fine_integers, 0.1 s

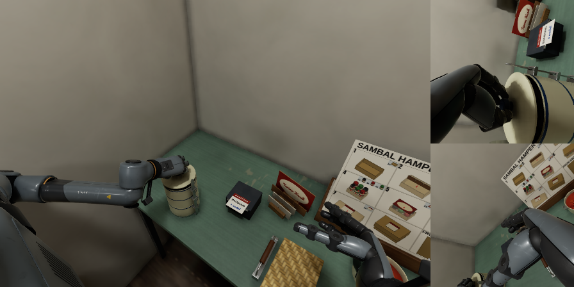R 472 -219 1248, 19 96 -19, 88 -26 -41, 96, tips 17 -13 122, 29 106 123, 6 107 125, -18 107 121. L 513 260 1025, 41 43 -80, -84 51 -16, 19, tips 17 -29 123, 25 -65 125, 6 -64 124, -14 -60 121. Base. Camera 188 -210 1627, 58 49 -65, 63 -78 -3
47232,-21932,124761,-16622,-8501,-9552,9600,1683,-1272,12193,2906,10597,12349,560,10700,12461,-1797,10679,12108,51281,25971,102489,-12924,21597,2156,1886,1666,-2913,12280,2512,-6477,12484,560,-6421,12424,-1372,-5973,12070,0,0,0

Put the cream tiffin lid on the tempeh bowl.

47225,-21940,124760,-16618,-8502,-9556,9600,1682,-1266,12195,2905,10594,12350,560,10697,12462,-1797,10676,12109,51286,25986,102257,-12928,21602,2149,415,2180,-5926,11070,2312,-4426,11723,560,-5470,12047,-1396,-6044,12074,-6,0,1
